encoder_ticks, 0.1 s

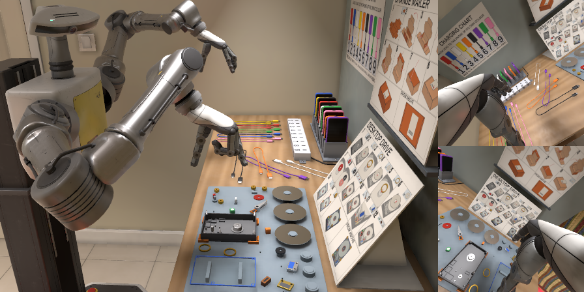R joints 61 72 -25 120 -107 98 -126, 520 -243 257, 0 0 -100, 100 0 0, 71, tips 9 -10 133, 17 108 136, 7 47 85, -11 44 73. L joints 62 119 -37 137 100 -65 48, 452 418 335, 0 0 -100, -100 0 0, 104, tips 9 10 133, 25 -112 135, 6 -113 135, -11 -113 131. Torso joints 643. Base. Camera 605 -1133 662, -9 92 -38, 100 9 -2
2742,2867,1759,3418,828,3159,613,71,9,-10,133,17,108,136,7,47,85,-11,44,73,2750,3403,1633,3606,3180,1308,2589,104,9,10,133,25,-112,135,6,-113,135,-11,-113,131,643,0,0,2048

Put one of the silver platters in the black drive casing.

2742,2864,1756,3416,823,3159,615,67,10,-5,134,16,107,136,6,47,80,-10,44,72,2750,3403,1633,3606,3180,1308,2589,104,9,10,133,25,-112,135,6,-113,135,-11,-113,131,643,0,0,2048
